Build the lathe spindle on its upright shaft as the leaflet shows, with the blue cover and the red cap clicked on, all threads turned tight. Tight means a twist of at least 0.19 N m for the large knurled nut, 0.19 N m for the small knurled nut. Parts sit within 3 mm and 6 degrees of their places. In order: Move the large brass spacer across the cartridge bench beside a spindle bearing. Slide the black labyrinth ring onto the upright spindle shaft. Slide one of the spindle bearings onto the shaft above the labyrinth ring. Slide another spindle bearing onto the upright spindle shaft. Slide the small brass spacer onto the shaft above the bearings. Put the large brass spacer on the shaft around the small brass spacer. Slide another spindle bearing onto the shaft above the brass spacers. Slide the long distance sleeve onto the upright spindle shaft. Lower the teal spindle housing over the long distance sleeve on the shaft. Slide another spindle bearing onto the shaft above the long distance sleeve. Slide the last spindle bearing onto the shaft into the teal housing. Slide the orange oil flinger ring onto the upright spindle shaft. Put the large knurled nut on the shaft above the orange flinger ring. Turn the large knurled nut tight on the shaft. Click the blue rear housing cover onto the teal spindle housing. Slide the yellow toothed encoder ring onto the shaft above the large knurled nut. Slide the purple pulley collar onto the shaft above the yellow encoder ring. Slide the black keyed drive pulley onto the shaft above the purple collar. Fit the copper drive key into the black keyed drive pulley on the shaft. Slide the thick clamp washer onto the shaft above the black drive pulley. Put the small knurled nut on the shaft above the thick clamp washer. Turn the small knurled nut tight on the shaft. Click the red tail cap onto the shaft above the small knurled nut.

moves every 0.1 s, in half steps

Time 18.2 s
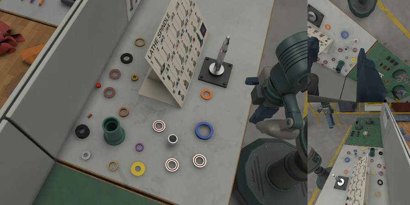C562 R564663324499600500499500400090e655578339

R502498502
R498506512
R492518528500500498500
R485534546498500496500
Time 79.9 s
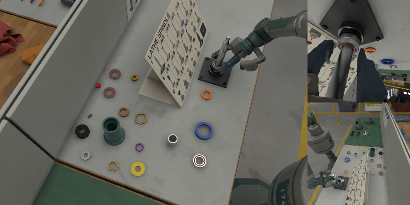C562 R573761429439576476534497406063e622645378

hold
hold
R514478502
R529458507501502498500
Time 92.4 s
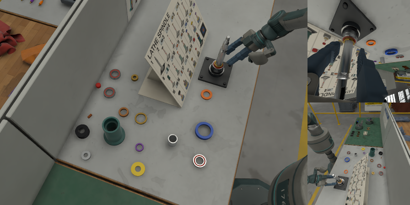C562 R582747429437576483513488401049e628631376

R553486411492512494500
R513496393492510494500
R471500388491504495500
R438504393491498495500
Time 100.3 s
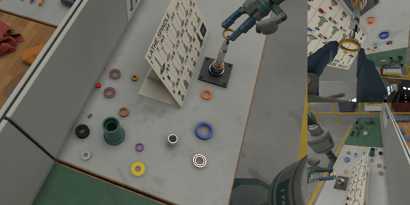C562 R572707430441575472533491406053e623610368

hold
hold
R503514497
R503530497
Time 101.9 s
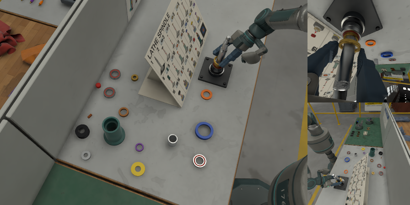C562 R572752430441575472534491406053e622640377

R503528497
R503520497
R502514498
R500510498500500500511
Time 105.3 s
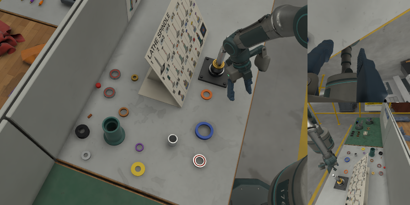C562 R597751393539588473588473540064e595616362

R474504453500446490500
R473504455499446489500
R471504457499446488500
R471506458499446490500
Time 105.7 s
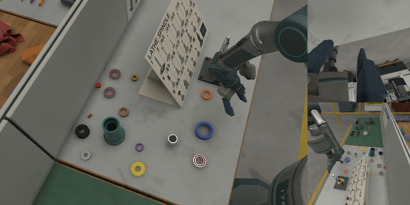C562 R590752383554584492562467572064e581615353

R468504459498446492500
R468504457498446490500
R466504457497446489500
R466506458497446490500
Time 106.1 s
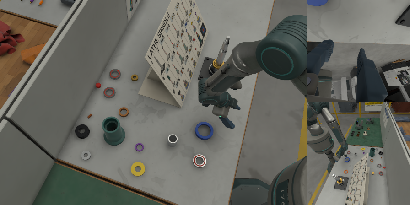C562 R583754374559579515525465590064e569615341

R465504461496446491500
R463504461497446490500
R462504459496446491500
R461506457497446490500
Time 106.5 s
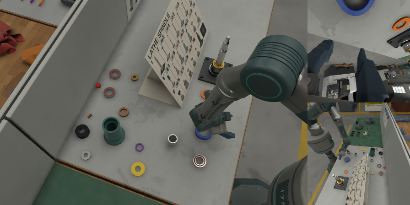C562 R574755366555575537483467593064e558616329

R462506458496446490500
R461506458495446490500
R460506458496446490500
R459508455496446489500
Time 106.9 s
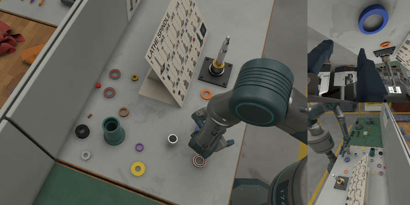C562 R565757357541572555444472578064e550618315

R461508456494446490500
R460508457495446491500
R461508456496446491500
R460508457496446489500
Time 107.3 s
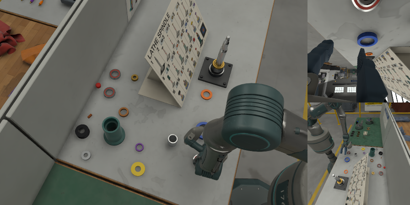C562 R557759349525572565418479554064e545620303

R460508458496446490500
R460510458495446491500
R461510458496446489500
R463512457495446489500
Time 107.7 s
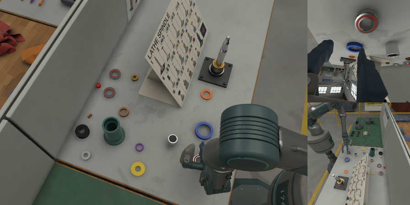C562 R547762338500573569401489511064e542621294

R463514456495448491500
R467518458497452492500
R472522462498458492500
R481528470497470494500
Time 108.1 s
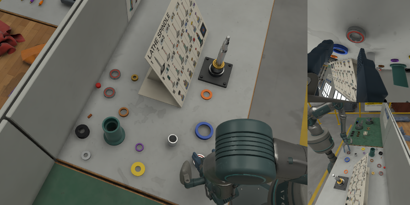C562 R540766330483574565402496479064e540625289

R488530481496480497500
R496520491498490499500
hold
hold
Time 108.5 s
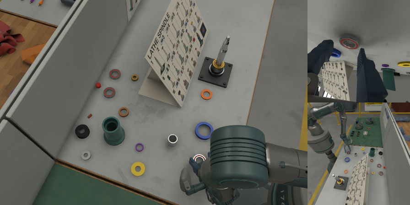C562 R537771327477576561406498467064e539629288

hold
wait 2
R501498503
hold
hold
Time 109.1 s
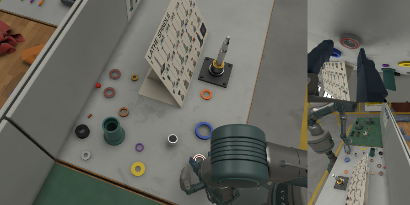C562 R537771327477576561406498467064e539629289

hold
R503506503
R503516505
R501520504
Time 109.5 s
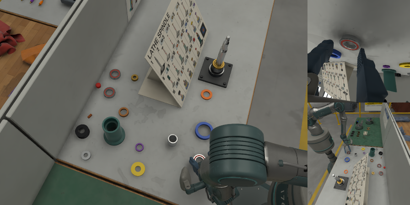C562 R537773328477576561406498467064e539631290

R502516501
R503510499
R501504498
R501504498500500500482
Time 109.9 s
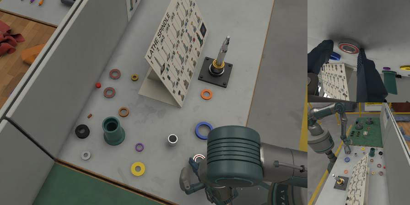C562 R537775328477576561406497467064e538634290

hold
hold
hold
hold
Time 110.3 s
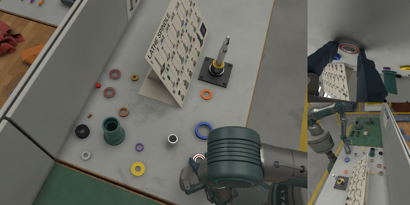C562 R537775328477575561406498467053e538634290

hold
R500504500500498500492
hold
hold
R502480501499502502500
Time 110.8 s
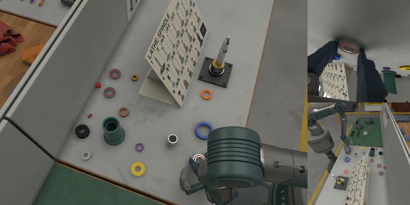C562 R537775328476575561406498467053e538634290

R503458505499508502500
R508446521503522505500
R515446534505538510500
R520454541505548513500
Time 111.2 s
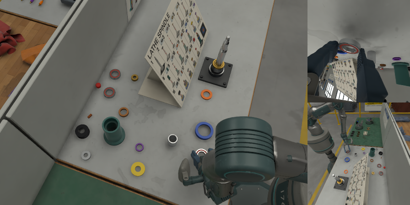C562 R539764333485573566401492486053e541625291

R522460542507554515500
R525466541508556514500
R525466538509556515500
R526468540508554516500
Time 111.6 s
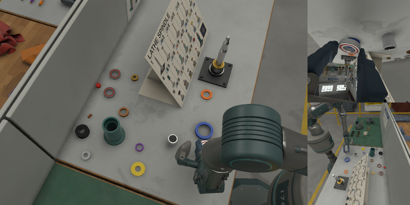C562 R544757342506570572406481527053e543619294

R527468540508554516500
R526468540508554514500
R525468540505556514500
R525468540506556515500
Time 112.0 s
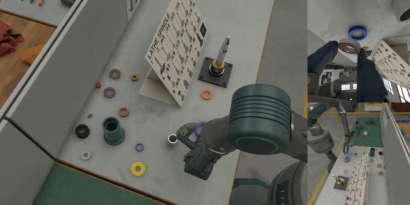C562 R549751351528569567428469562053e547615302

R525468540508556514500
R525468538507554514500
R525468538505554514500
R525468538504554515500
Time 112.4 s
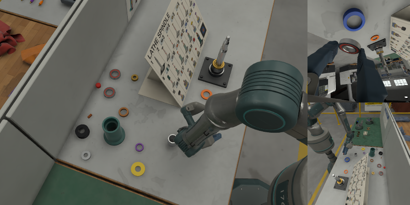C562 R555745360546570554462460584053e552611312

R525468539506556514500
R521468536505556512500
R521470534502556512500
R520470536502554514500
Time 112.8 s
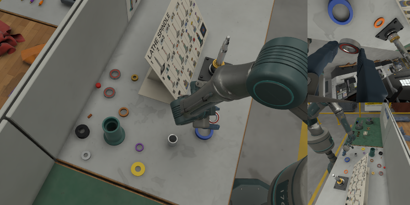C562 R559739368558574533505456590053e559608322

R521468537502554514500
R521466537501556513500
R518468536499556513500
R517470535500556513500
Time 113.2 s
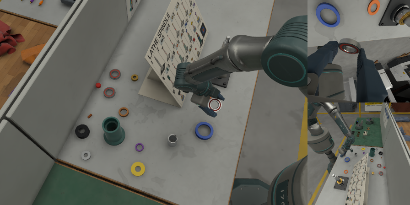C562 R563732377559581508546459579053e568606333

R517468537499554513500
R518466538497554513500
R516466540497556512500
R514466540497556514500
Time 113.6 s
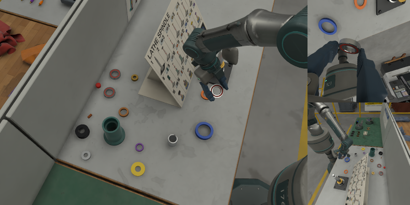C562 R566726386548586483578467553053e578605343

R513466540496554514500
R514466540496554513500
R514466543494556515500
R514466545494556515500
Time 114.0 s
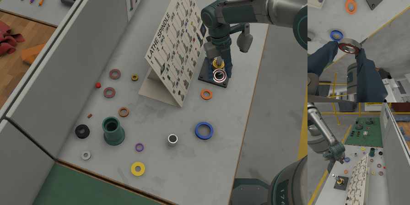C562 R568719395527589464596478517053e589605352

R513464545493556514500
R511466544494554514500
R509466545494554515500
R510468547493556514500
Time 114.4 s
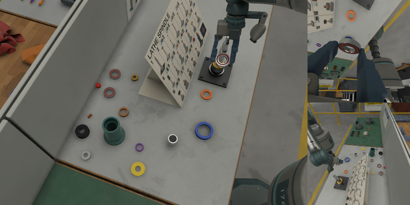C562 R570712406500588453597488477053e601607360

R510470549492556515500
R509472548492554516500
R509472547492554515500
R508474550492554514500
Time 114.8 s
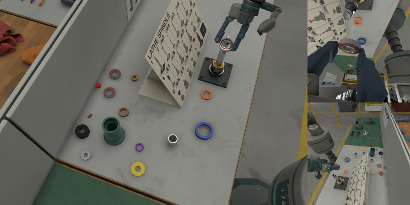C562 R572707416474584453583494444053e612609365

R507478552492554516500
R510486548492550515500
R511494542492542512500
R507508530494530508500
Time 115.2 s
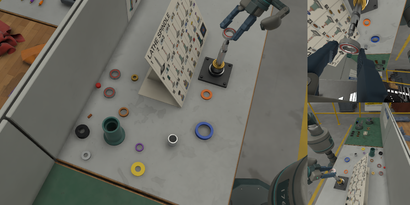C562 R574704428448577463555497417053e621612368

R504520519497520505500
R502514508500512504500
hold
hold
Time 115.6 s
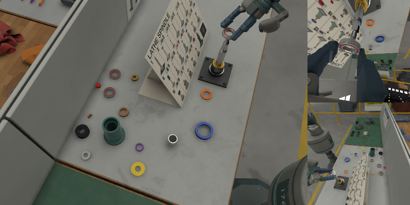C562 R574707430444575466549498413053e623614369

hold
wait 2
R503496495
hold
hold
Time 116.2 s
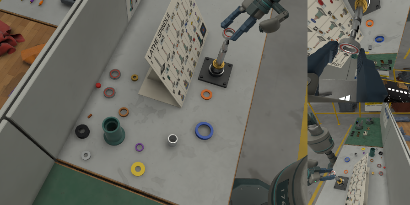C562 R574707430444576466549497413053e623613369

hold
R504512497
R504530497
R504546497
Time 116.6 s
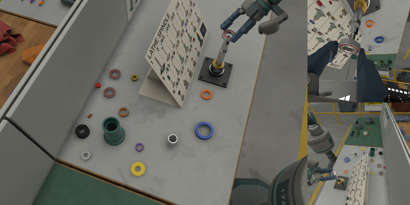C562 R574710430444575466549497413053e623615370

R503554499
R504554497
R504548497
R504538497
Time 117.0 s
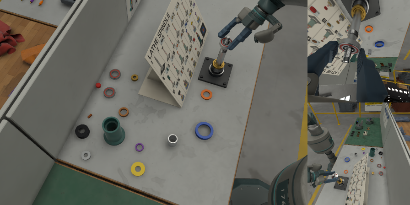C562 R574723430444575466549497413053e622623373

R502530496
R502524496
R501520498
R501522498
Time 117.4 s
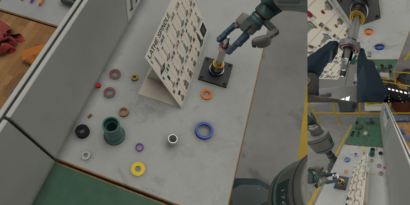C562 R574729430444576466549497413053e622627374

R502528496
R504536497
R505546496
R502558496
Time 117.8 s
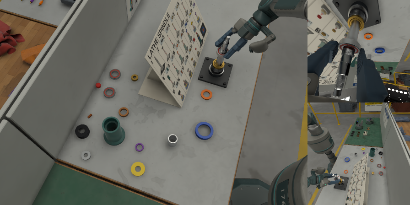C562 R574737430444575466549498413053e622633376

R503562495
R503556495
R503546495
R503534495
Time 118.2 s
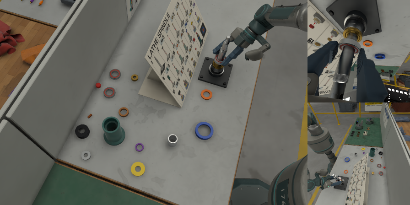C562 R574750430444575466549498413053e622643378

R503526495
R503518495
R503512495498500499510
hold
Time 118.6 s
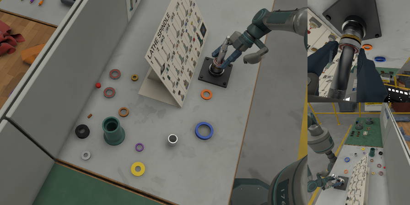C562 R574755430444575466549498413053e622647378

hold
hold
hold
R504498496
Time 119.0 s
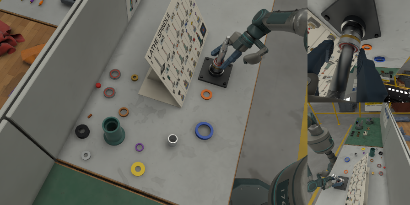C562 R574755430444575466549497413063e622648378

R505498494
hold
R502496496
hold
hold
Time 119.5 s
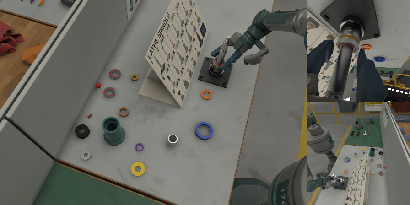C562 R574755429444575466549497413063e622647378

R512478504
R526458511
R547446517
R564452512
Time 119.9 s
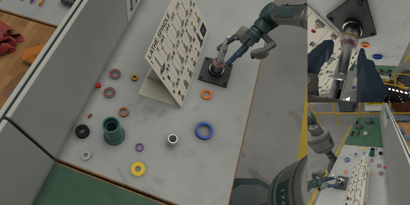C562 R581747432444576466549497413063e625643378

R577472485501500498500
R580494448499496497500
R545502413497488501500
R503502392495480502500
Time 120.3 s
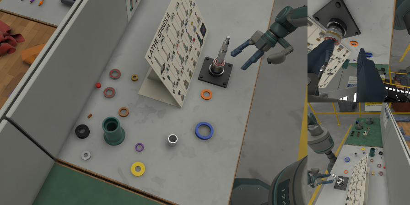C562 R594746419446575463553497415063e632632377

R465502388496476500500
R442502397496476500500
R425504406498476499500
R419504413498478499485
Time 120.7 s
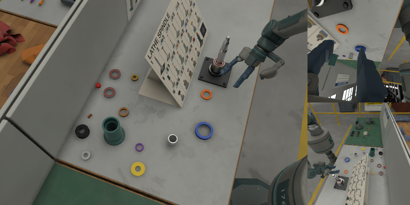C562 R580747398453575453567495426063e622624374

R415502417499478502500
R415502417499478502500
R418502418500480500500
R418502417501480501500
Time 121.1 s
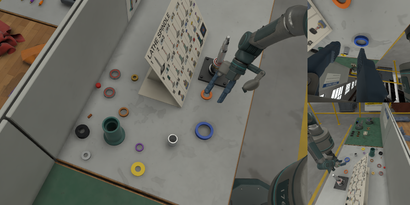C562 R562749380462575446578495437048e606621369

R419502417500480503500
R418504418500480503500
R420506418503480503500
R420506418502480503500
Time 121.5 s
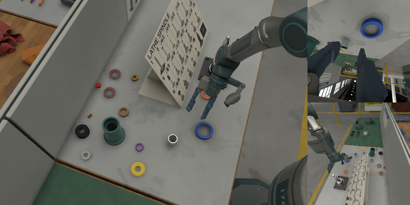C562 R545750365468575442586496449048e590621361

R420506419502482503500
R423510421502482503500
R430516429502484503500
R443522439502486504500
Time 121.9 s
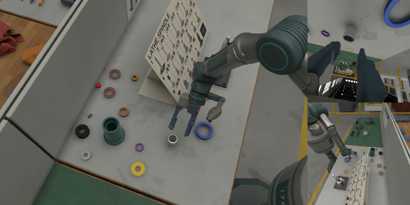C562 R528753348476575439592498461048e575623352

R462528460502492504500
R482532477501496502500
R494520491
hold
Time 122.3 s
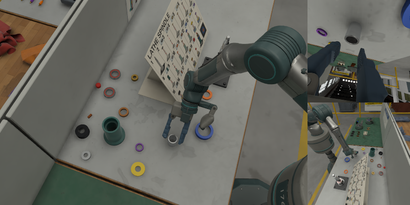C562 R522759342478575438594499466048e569629349

hold
hold
R498500505
R495504510
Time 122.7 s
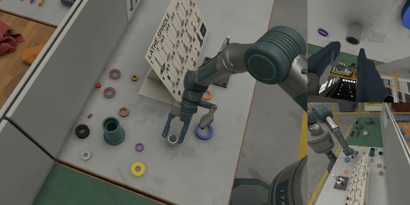C562 R522760343478575438594500466048e569629349

R498510507
R501514502
R501522497
R501528497
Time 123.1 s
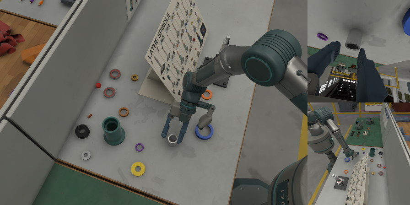C562 R521763344478575438594500466048e568633350

R503528497
R502522499
R502516499
R501510497
